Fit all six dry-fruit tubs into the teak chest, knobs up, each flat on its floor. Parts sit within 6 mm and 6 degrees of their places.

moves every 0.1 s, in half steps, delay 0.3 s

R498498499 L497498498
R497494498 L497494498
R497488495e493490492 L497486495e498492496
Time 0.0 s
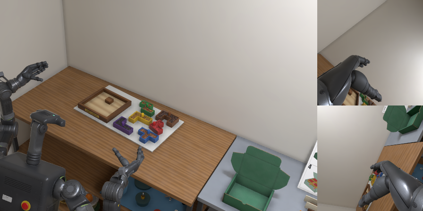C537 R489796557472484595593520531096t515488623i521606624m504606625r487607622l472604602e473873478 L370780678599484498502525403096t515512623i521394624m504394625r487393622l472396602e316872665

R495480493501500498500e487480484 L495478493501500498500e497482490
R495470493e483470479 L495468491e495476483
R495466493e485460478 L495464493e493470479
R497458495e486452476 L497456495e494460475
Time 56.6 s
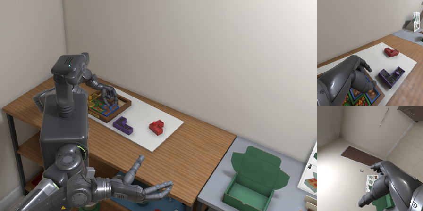C537 R513708445569484570572520433096t515488623i521606624m504606625r487607622l472604602e402760416 L461839693532576444414498448017t515476624i515430625m507457573r490460565l478461557e380803647

L549526437491526495500l501500501
L536526457494518495500
L520518478497510498500
L509510492
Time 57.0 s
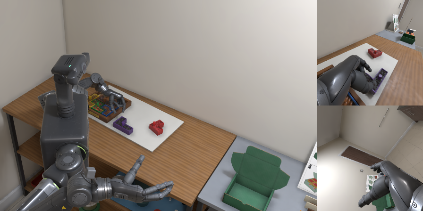C537 R513708445569484570572520433096t515488623i521606624m504606625r487607622l472604602e402760416 L472841679523571433406499467017t515476624i515430625m507456574r490460566l478461559e385806649

hold
hold
L501502498
L503520490t500496500i500505500
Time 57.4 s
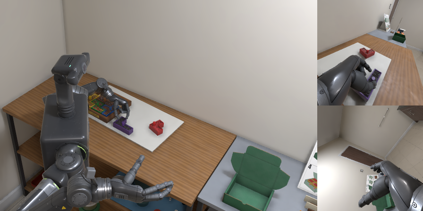C537 R513708445569484570572520433096t515488623i521606624m504606625r487607622l472604602e402760416 L476845673518569430403500476017t515476624i515430625m507456574r490460566l479461560e389808650

L506538482498500499500
L506538482i500505500
L505528491t500497500i500505500
L502514497t500497500i500505500
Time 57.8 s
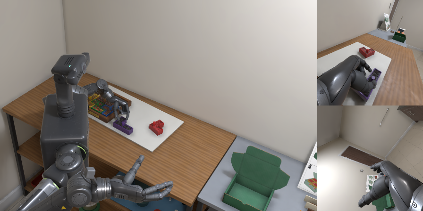C537 R513708445569484570572520433096t515488623i521606624m504606625r487607622l472604602e402760416 L476848671518569430403500475015t515474624i515432625m507456574r490460566l479461560e389809649

Li500505500
Lt500497500i501505500
Lt500497501i500500499
Lt500497501i500499500
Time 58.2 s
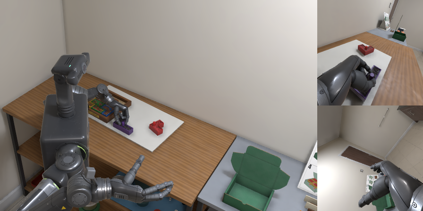C537 R513708445569484570572520433096t515488623i521606624m504606625r487607622l472604602e402760416 L477853670518568429403500475008t515471624i515438626m507456574r490460566l479461560e390812647

Lt500499499i500503499
Lt500495498i501509498m500500499r500500499l500500499
Lt501491497i502513497m500500497r500500497l500500497
Lt501489497i502511497
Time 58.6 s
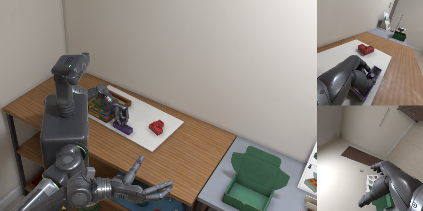C537 R513708445569484570572520433096t515488623i521606624m504606625r487607622l472604602e402760416 L477853670518568429403500475005t515468625i516439625m507456574r490460566l479461560e390812647

L502488501i502511497m500500497r500500497l501500497
L503470500t502488497m500500497r500500497l501499498
L503446500m500500497r500500497l501499498
L503422502500498500500m500500497r500500497l500500498
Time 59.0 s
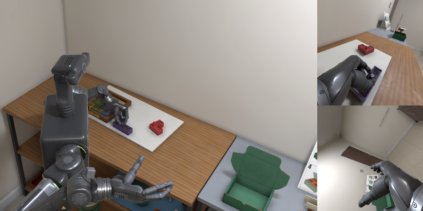C537 R513708445569484570572520433096t515488623i521606624m504606625r487607622l472604602e402760416 L477853670518568429403500475004t515469624i516443625m507456571r490460563l479461557e390812647

L499416507500490500500m500500497r500500497l500500498
L499424512500480500500
L495450516497472500500m500500497r500499498l500499498
L493474522497464500500e467496474
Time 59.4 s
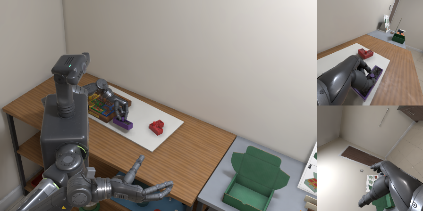C537 R513708445569484570572520433096t515488623i521606624m504606625r487607622l472604602e402760416 L477841670519568430403500474003t515468624i516443626m507456568r490460560l479460554e387809648

L493494525497460500500e466500466
L493500525498458499500m500499498r499499499l500499499
L495500526498458499500
L493498525499458502500
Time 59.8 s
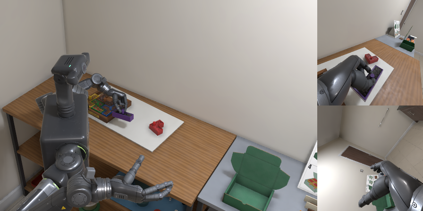C537 R513708445569484570572520433096t515488623i521606624m504606625r487607622l472604602e402760416 L476832674533568434411500455004t515468624i516443626m507456564r491459558l479459552e382806646

L493498525499458502500r500499499
L493498525499458502500
L493500525497458500500
L494498523499458502500
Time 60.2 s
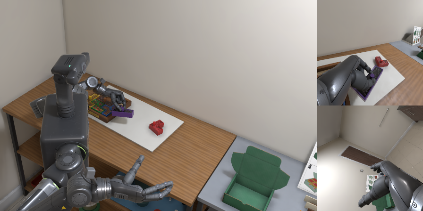C537 R513708445569484570572520433096t515488623i521606624m504606625r487607622l472604602e402760416 L475833679551567446428499431004t515468624i516443626m507455563r490459557l478458551e376807638

L494500523499458502500
L497498523499458502500
L497500523497458500500
L497498523499458502500
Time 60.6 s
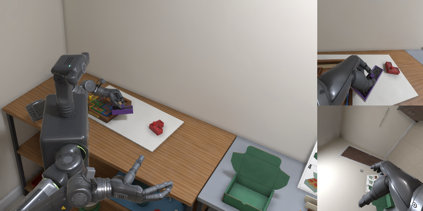C537 R513708445569484570572520433096t515488623i521606624m504606625r487607622l472604602e402760416 L473833686565567464454498411004t515468624i516443626m507455563r490458556l478458551e372808631

L496500525499456502500
L496498525499458502500
L497498523499458502500
L497498523498458503500
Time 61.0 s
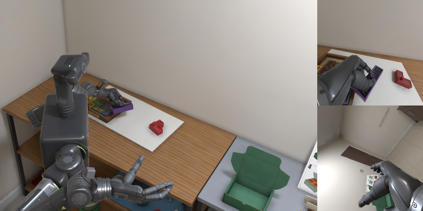C537 R513708445569484570572520433096t515488623i521606624m504606625r487607622l472604602e402760416 L473833690572567481477497403004t515468624i516443626m507455563r490458556l478458551e374813626

L497500523498456503500
L497500523498458503500
L499500524498458503500
L499498524498458503500e551526497
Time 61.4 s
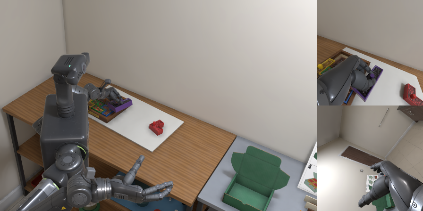C537 R513708445569484570572520433096t515488623i521606624m504606625r487607622l472604602e402760416 L472833696574568504510495401004t515468624i516443626m507455563r490458556l478458551e386825618

L499498524498458503500e542518508
L499498524499458504500e547516509
L500500526499458504500t503489497i501512496r500499499e563520504
L500500526498458503500e570520504
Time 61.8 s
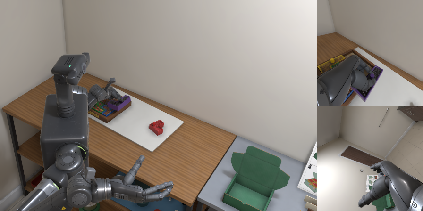C537 R513708445570484570572520433096t515488623i521606624m504606625r487607622l472604602e402760416 L471833701569569521535493407004t515468624i516443626m507455563r490458556l478458551e395831616

L500498526498458503500e572516508
L501498524498458503500e570512512
L500498526499458504500
L500500526498458503500
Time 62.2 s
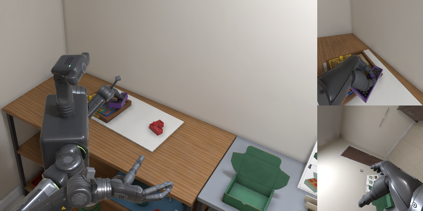C537 R513708445570484570572520433096t515488623i521606624m504606625r487607622l472604602e402760416 L470833707558571541563493423004t516468624i516443626m507455563r490457556l478458551e410835618

L502498527498458503500e584502513
L502498527496458505500e582496516
L502500527496458505500e574490523
L501498528498458506500e565484531
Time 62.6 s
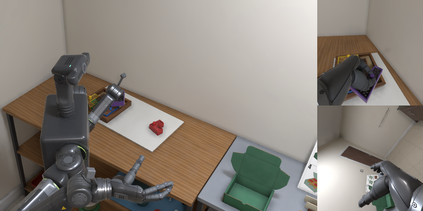C537 R513708445569484570572520433096t515488623i521606624m504606625r487607622l472604602e402760416 L469833712544572553581494441004t516468624i516443626m507455563r490457556l478458551e421836620

L502498527499458504500e561482533
L502498527498458503500
L502498527498458503500
L502498527496458505500
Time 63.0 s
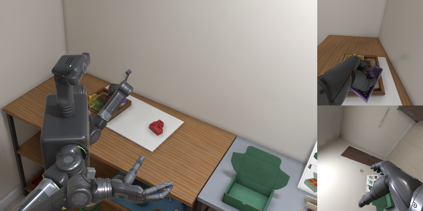C537 R513708445569484570572520433096t515488623i521606624m504606625r487607622l472604602e402760416 L468833718525574562594496467004t516468624i516443626m507455563r490457556l478458551e436834624

L501498528498458506500e567462535
L502498530496458505500e576456529
L502500527496460505500e580450525
L503500525498464503500t500489497e571448526
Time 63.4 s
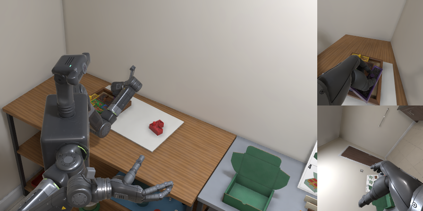C537 R513708445569484570572520433096t515488623i521606624m504606625r487607622l472604602e402760416 L467832723504576565600498496004t516468624i516443626m507455563r490457556l478458551e449829631

L502506520499472504500e551456522
L502518514500482503500
L501530506499492502500
L502530501
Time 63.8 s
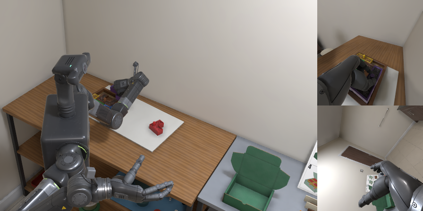C537 R513708445569484570572520433096t515488623i521606624m504606625r487607622l472604602e402760416 L466833729483576562597501524004t516468624i516443626m507455563r490457556l478458551e466817638

L501522498
L503512500
hold
L503498500
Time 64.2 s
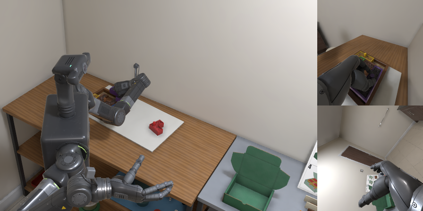C537 R513708445569484570572520433096t515488623i521606624m504606625r487607622l472604602e402760416 L466838730480577561596502528004t515468624i516443626m507455563r490457556l478458551e467816639

hold
hold
L501504498502500501500
L500508497502502504500
